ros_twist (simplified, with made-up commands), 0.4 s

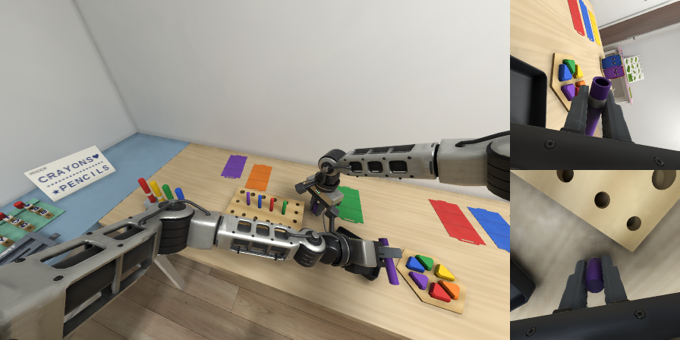R 505 -175 23, 0 0 -100, 83 55 0, 18. L 330 -295 107, 12 -97 -21, -51 -24 83, 17. Base. Head 5 40. Camera 124 7 512, 76 6 -64, 8 -100 0

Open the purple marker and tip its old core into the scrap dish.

right_twist: {linear: {x: 0.000, y: 0.000, z: 0.000}, angular: {x: 0.00, y: 0.00, z: 0.00}}
right_gripper: {position: 0.032}
left_twist: {linear: {x: 0.000, y: 0.000, z: 0.000}, angular: {x: 0.00, y: 0.00, z: 0.00}}
left_gripper: {position: 0.000}
cmd_vel: {linear: {x: 0.000, y: 0.000}, angular: {z: 0.000}}
head: {pan: 0.00, tilt: 0.00}
